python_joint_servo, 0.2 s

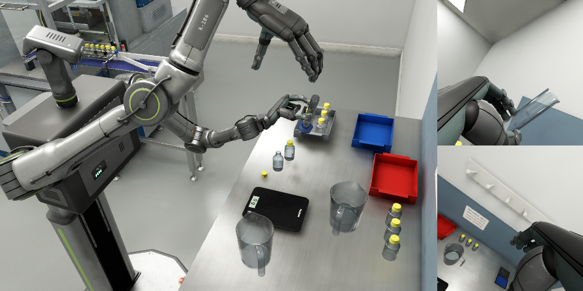R joints 119 4 38 12 -116 29, 707 68 682, 0 0 -100, 100 0 0, 114, tips 18 -13 147, 25 124 148, 5 125 149, -15 125 145, -33 123 122. L joints 15 28 116 -47 -60 115, 694 518 279, 97 18 -14, 8 -86 -51, 25, tips 18 -34 148, 28 -77 149, 7 -76 149, -12 -51 67, -26 -49 61. Torso joints 807. Camera 896 -684 1073, -35 70 -62, 92 39 -8
right.servo_j([2.078, 0.072, 0.671, 0.217, -2.020, 0.509])
right.gripper.move(0.114)
right.move_thumb(0.018, -0.013, 0.147)
right.move_index(0.025, 0.124, 0.148)
right.move_middle(0.005, 0.125, 0.149)
right.move_ring(-0.015, 0.125, 0.145)
right.move_little(-0.033, 0.123, 0.122)
left.servo_j([0.254, 0.495, 2.018, -0.828, -1.049, 2.013])
left.gripper.move(0.025)
left.move_thumb(0.018, -0.034, 0.148)
left.move_index(0.028, -0.077, 0.149)
left.move_middle(0.007, -0.076, 0.149)
left.move_ring(-0.012, -0.051, 0.067)
left.move_little(-0.026, -0.049, 0.061)
torso.move(0.807)

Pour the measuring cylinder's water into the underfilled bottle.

right.servo_j([2.077, 0.072, 0.673, 0.217, -2.021, 0.509])
left.servo_j([0.095, 0.531, 2.137, -0.953, -1.023, 1.938])
left.gripper.move(0.010)
left.move_thumb(0.022, -0.070, 0.134)
left.move_index(0.025, -0.060, 0.143)
left.move_middle(0.006, -0.059, 0.141)
left.move_little(-0.025, -0.049, 0.061)
